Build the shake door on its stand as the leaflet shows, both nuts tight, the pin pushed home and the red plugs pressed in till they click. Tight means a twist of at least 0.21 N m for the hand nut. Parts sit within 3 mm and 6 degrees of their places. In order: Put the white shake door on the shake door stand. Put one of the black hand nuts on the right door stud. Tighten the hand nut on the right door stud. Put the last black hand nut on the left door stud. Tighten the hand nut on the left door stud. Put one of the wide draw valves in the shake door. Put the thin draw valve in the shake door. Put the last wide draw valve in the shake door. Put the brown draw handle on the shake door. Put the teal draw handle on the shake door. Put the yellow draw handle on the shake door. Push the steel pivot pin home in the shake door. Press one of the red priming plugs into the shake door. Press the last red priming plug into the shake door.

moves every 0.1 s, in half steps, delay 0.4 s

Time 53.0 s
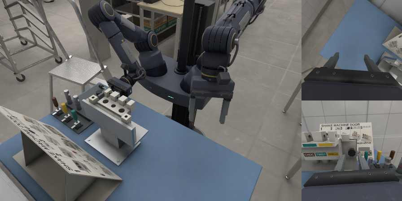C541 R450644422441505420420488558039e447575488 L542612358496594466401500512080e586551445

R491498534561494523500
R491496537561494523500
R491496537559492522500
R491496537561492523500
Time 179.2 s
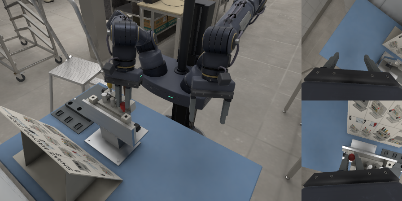C541 R478617379492597475404500529019e468582468 L542612358496594466401500512080e586551445

hold
hold
R499502504
R499506504
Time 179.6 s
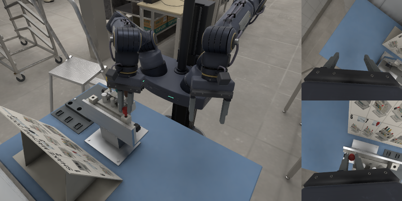C541 R479620378492597475404500529019e468582467 L542612358496594466401500512080e586551445

R499510504
R499516504
R499520504
R499522502e487512497
R500522503
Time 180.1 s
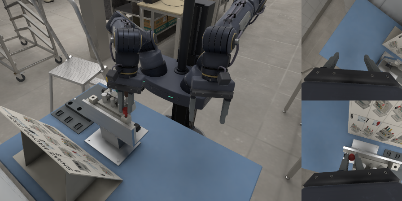C541 R479621378492597475404500529019e467582467 L542612358496594466401500512080e586551445

R500522503
R500526503
R500530503
R500532503
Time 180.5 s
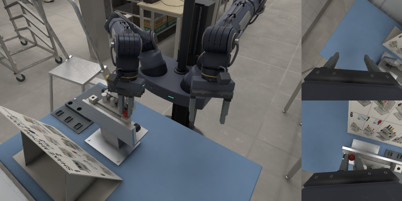C541 R479625378492597475404500529019e465583468 L542612358496594466401500512080e586551445

hold
hold
R500522503
R500514503
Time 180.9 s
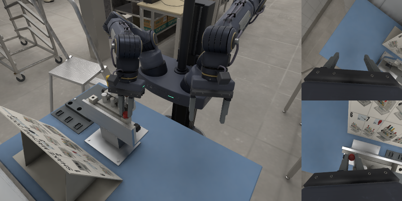C541 R479626378492596473404500529019e464583469 L542612359496594466401500512080e586551444

R500506503
R500500503
R500498503
hold
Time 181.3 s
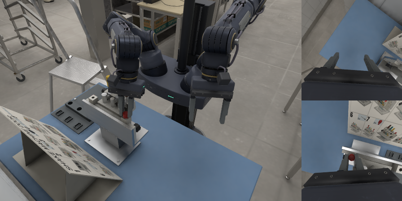C541 R479626378492596474404500529019e464583468 L542612359496594466401500512080e586551444

hold
R500498503500500500510
R500498503500500500509
hold
hold
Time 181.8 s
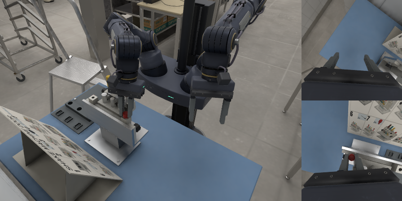C541 R479626378492597475404500529019e465583468 L542612358496594466401500512080e586551445

hold
hold
hold
hold
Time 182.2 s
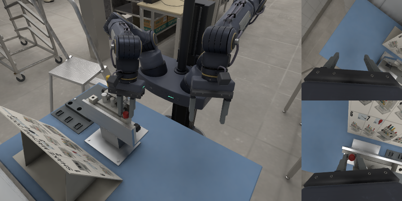C541 R479626378492597475404500529028e465583468 L542612358496594466401500512080e586551445

R500480503
R496460505
R486444514
R468444528500502500500
R440460550500510500500
R420484569500518500500e429470564
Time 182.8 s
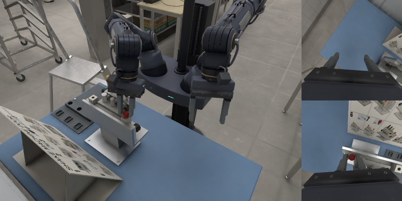C541 R478622378492597475404500529028e466583468 L542612358496594466401500512080e586551445

R410496579500524500500e422472576
R411500580500528500500
R412500579500530500500
R413502581500530500500
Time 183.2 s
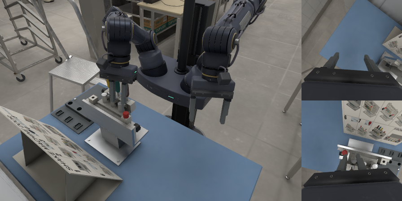C541 R470615385491597476406500533028e464579472 L542612358496594466401500512080e586551445

R417504579500528500500
R421510580501528498506e469484572
R435526576501524498500e472488567
R449544577500522500500e479488568
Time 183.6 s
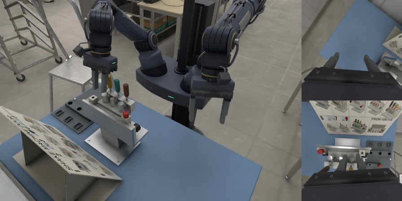C541 R452615401486596477414500551028e450572489 L542612358496594466401500512080e586551445

R464564578502520501500e485486567
R476576578502518501500e490488561
R484584574500516500500
R486588576500514500500
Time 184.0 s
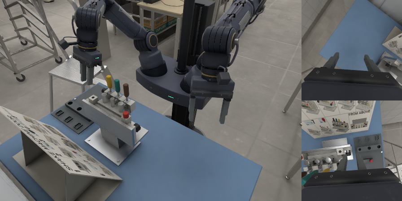C541 R437619416483597480425500566033e443568504 L542612358496594466401500512080e586551445

R486586576500514500500
R484584574500514500500
R486584573501514498500
R489576565501512498500
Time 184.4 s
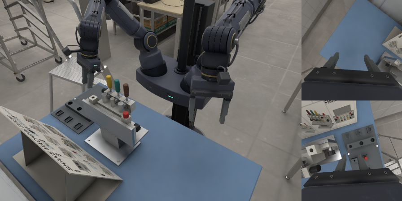C541 R431638434480596483435500576034e441565521 L542612359496594466401500512080e586551445

R490560551500510500500
R494536533500506500500e494506511
R499516517500504500500e492506507
Re496504502
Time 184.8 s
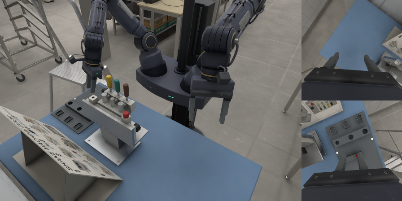C541 R428655448479597486443500582034e442563527 L542612359496594466401500512080e586551445

R502498501
hold
R502502501
R502514501
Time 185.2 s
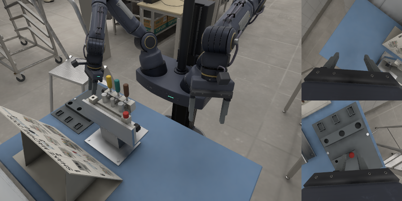C541 R427660453478597486445500584034e441564529 L542612359496594466401500512080e586551445

R500528500
R500536500
R502536501
R500526503
R500514503
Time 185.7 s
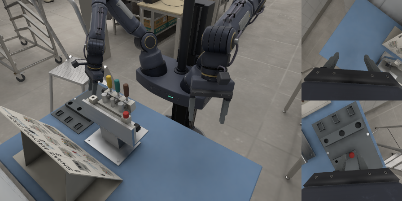C541 R427662452478597486446500584034e440565527 L542612359496594466401500512080e586551445

R502506501
hold
hold
R500498503499500502466
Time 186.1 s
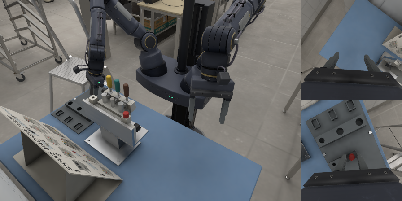C541 R427668452478597486445500584034e438567525 L542612359496594466401500512080e586551445

hold
hold
R500498500
hold
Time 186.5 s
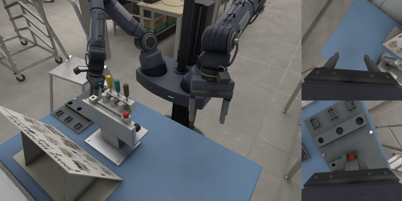C541 R427669452478597486445500584034e438567525 L542612359496594466401500512080e586551445

hold
hold
hold
R502488501
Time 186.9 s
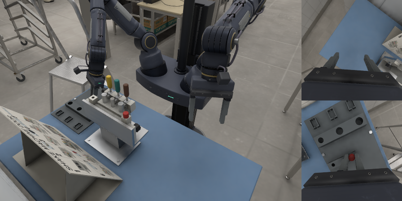C541 R427669452477596486445500584019e438567525 L542612359496594466401500512080e586551445

R502474501
R501450496
R503432487
R505412468
R506402454e508492493
R508398445
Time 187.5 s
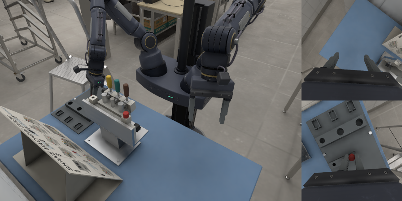C541 R427667452477596485445500584019e439566526 L542612359496594466401500512080e586551445

R510400442
R515408436
R520414429
R526420421500500500500
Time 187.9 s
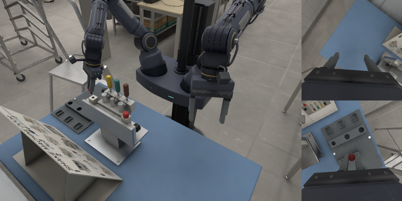C541 R428647445478596485445500584019e442563526 L542612359496594466401500512080e586551445

R531426415
R537436412
R540452411e517530404
R544476415
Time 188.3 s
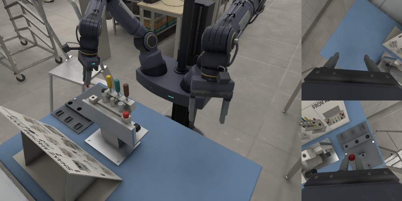C541 R431631433478596486445500584019e443563519 L542612359496594466401500512080e586551445

R545500424
R533516452
R514520483
R500514500
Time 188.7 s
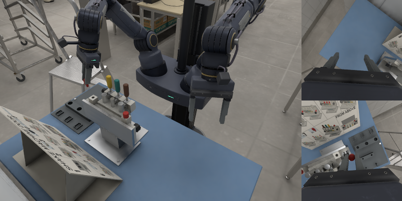C541 R438617415478597486445500584019e446568501 L542612358496594466401500512080e586551445

hold
hold
hold
R502500504
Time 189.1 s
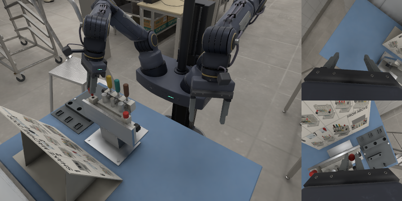C541 R444620404478596486445500584019e449572490 L542612358496594466401500512080e586551445

R502504504
R502508504
R499512504
R499516504
R500518503
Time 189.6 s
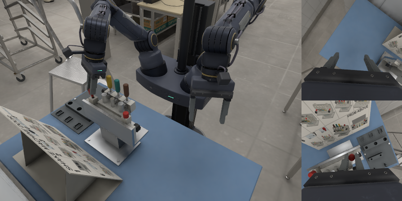C541 R444620404478596486445500584019e449572490 L542612358496594466401500512080e586551445

R502522501
R500524503
R500522503
R500526503
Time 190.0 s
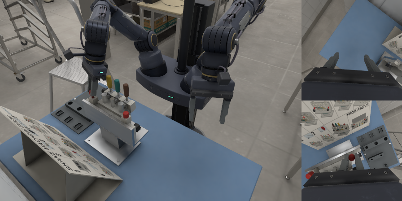C541 R444623404478596486446500584019e449572490 L542612358496594466401500512080e586551445

R500530503
R500532503
hold
R500530503
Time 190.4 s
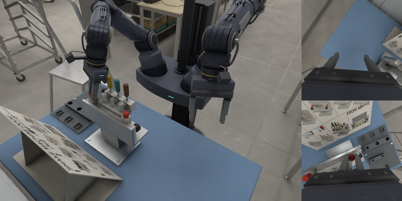C541 R444626404477596484446501584019e448572491 L542612359496594466401500512080e586551445

R500522503
R500514503
R500506503
R500500503
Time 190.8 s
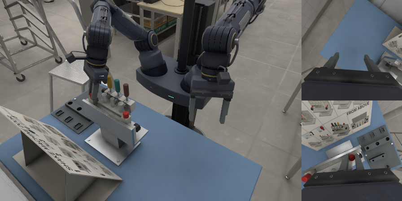C541 R444626404476596484446501584019e448572491 L542612359496594466401500512080e586551444

R500498503
hold
hold
hold
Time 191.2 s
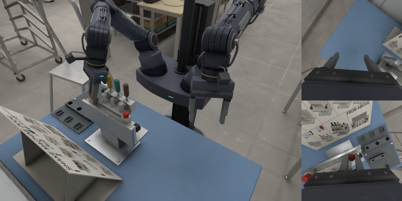C541 R444626404478596485446500584019e448572490 L542612358496594466401500512080e586551445

R500498503500500500510
R500498503500500500509
hold
hold
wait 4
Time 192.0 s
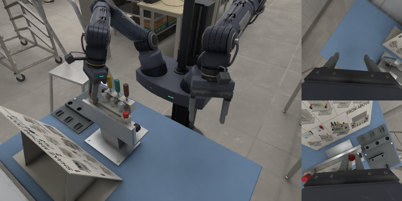C541 R444626404478596486446500584019e448572490 L542612358496594466401500512080e586551445

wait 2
R500482503
R499464504e502500497
R493442512e503494502
R481430524500500500532
R463426540
R448432556
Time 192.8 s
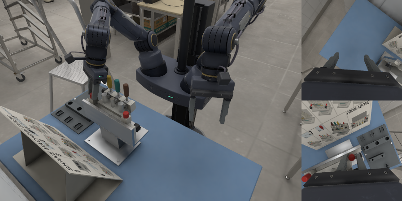C541 R444625404478596486446500584028e449572490 L542612358496594466401500512080e586551445

R442442564
R447446560
R460458545
R474472530
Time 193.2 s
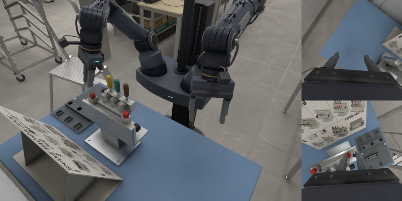C541 R439610409478596486446500584028e449568496 L542612358496594466401500512080e586551445

R488488516
hold
hold
hold
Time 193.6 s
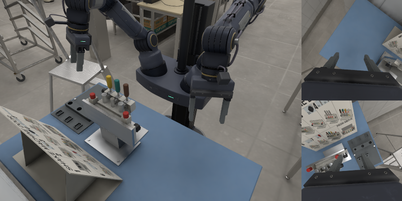C541 R430601419478596485445500584060e448565503 L542612359496594466401500512080e586551445

hold
hold
hold
hold
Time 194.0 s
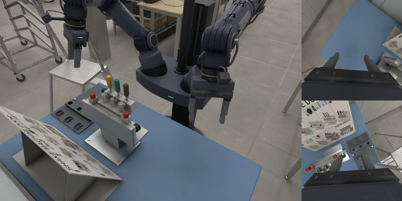C541 R428600421478596486446500584060e447565505 L542612358496594466401500512080e586551445

hold
hold
hold
hold
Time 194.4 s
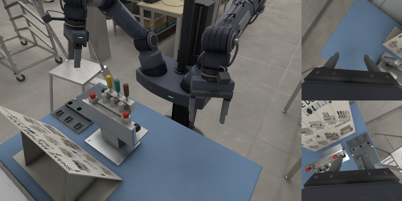C541 R428600421478596486446500584060e447565504 L542612359496594466401500512080e586551445

hold
hold
hold
hold
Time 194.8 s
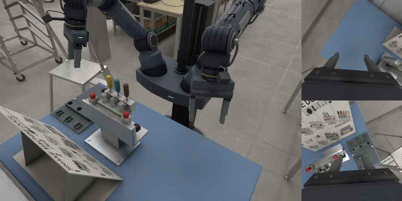C541 R428600421478596486446500584060e447565504 L542612359496594466401500512080e586551445

done
